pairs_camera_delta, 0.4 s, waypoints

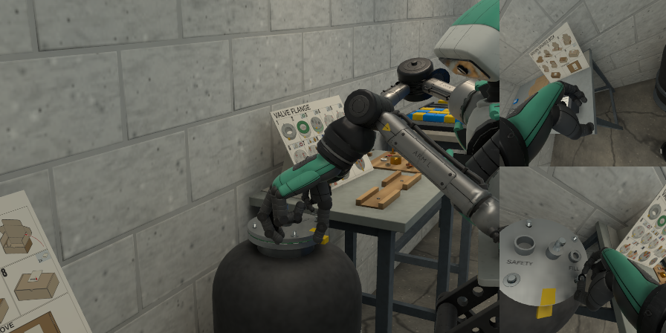R 175 126 1546, 3 97 25, -50 -20 84, 7, tips 18 31 107, 19 60 108, 6 45 63, -10 43 56, -22 42 51. L 75 104 907, 3 96 26, 98 2 -19, 44, tips 15 -17 125, 24 -76 125, 6 -77 125, -10 -40 66, -22 -39 60. Base. Camera 567, -3 -97 -26

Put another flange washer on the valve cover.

R: position x=+0 y=+6 z=+2 grip=-7 thumb thumb_x=+0 thumb_y=+4 thumb_z=-3 index index_x=+1 index_y=-6 index_z=-3 middle middle_x=+0 middle_y=+0 middle_z=+0 ring ring_x=+0 ring_y=+0 ring_z=+0 little little_x=+1 little_y=-1 little_z=+1 | L: position x=+0 y=+0 z=+1 rotation rx=+0.2 ry=+0.1 rz=+0.0 grip=-1 thumb thumb_x=+0 thumb_y=+0 thumb_z=+0 ring ring_x=+0 ring_y=+0 ring_z=+0 little little_x=+0 little_y=+0 little_z=-1 | base forward=+0 left=+0 turn_left=+0.0
